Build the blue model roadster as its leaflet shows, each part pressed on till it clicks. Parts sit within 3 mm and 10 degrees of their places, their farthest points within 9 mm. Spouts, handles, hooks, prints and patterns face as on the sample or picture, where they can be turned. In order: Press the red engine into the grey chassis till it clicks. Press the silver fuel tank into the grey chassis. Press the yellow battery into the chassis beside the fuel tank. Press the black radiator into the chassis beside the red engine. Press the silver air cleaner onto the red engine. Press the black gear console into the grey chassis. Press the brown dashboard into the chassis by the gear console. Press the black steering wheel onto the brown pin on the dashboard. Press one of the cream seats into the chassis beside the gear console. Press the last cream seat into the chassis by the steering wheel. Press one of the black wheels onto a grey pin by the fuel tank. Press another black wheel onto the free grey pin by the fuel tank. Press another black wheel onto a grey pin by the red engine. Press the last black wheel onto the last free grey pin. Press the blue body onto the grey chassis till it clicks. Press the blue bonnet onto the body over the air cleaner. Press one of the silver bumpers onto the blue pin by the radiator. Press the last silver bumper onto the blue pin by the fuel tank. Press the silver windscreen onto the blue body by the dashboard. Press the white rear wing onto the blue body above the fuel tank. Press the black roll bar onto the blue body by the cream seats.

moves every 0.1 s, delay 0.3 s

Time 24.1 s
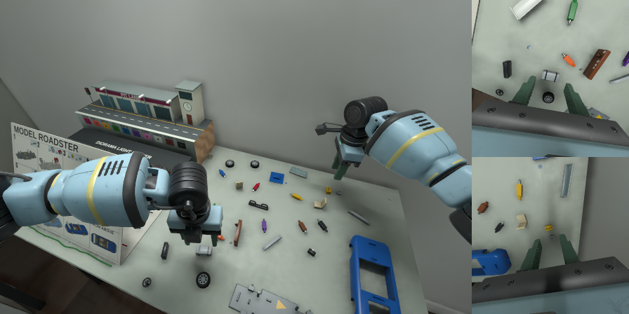C542 R577628363500600500519500598037e597573289 L476632311500600500600500495057e402567293 E500542

hold
hold
hold
R500506500 L500506499
R500514499499499500500 L500513499500501500500
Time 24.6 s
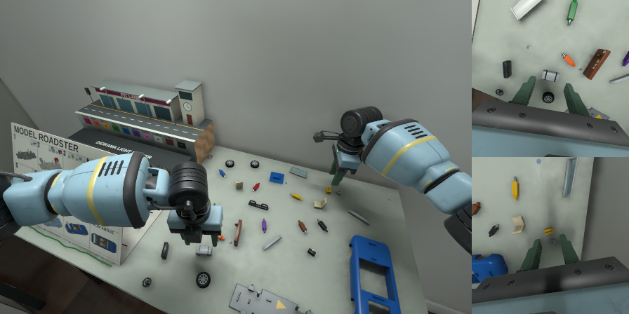C542 R577631363500600500519500598037e597575289 L476632311500600500600500495057e402567293 E500542

R500522498 L501520499
R500524499 L501523499
R500521499 L500521499
R499515499 L500516500
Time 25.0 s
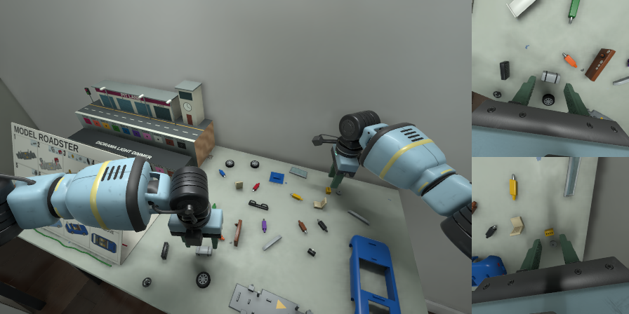C542 R577635363500600499518501598037e596576289 L476636311500600500600500495057e402568293 E500542

R500508500 L500509500
R500502500
hold
R500500499500500499464 L501500500500500500460
